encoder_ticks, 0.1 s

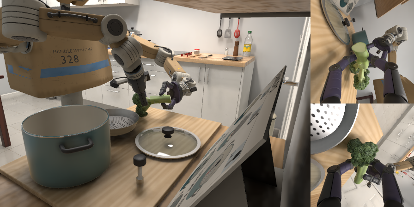R joints 103 16 -104 77 -48 38 36, 431 -8 95, -18 61 -77, -58 57 59, 17, tips 0 -17 146, 0 16 146. L joints 67 34 -95 71 9 52 -125, 476 46 91, 3 -100 2, -25 1 97, 21, tips 0 18 145, 0 -19 146. Torso joints 452. Base. Camera 870 -644 341, -50 80 -32, 85 53 2
3223,2234,870,2928,1507,2477,2463,17,0,-17,146,0,16,146,2813,2433,967,2855,2153,2637,631,21,0,18,145,0,-19,146,452,0,0,2048

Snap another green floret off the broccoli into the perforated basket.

3223,2234,870,2928,1507,2477,2463,15,0,-16,145,0,15,145,2814,2433,967,2854,2153,2638,631,6,0,-12,128,0,24,118,452,0,0,2048
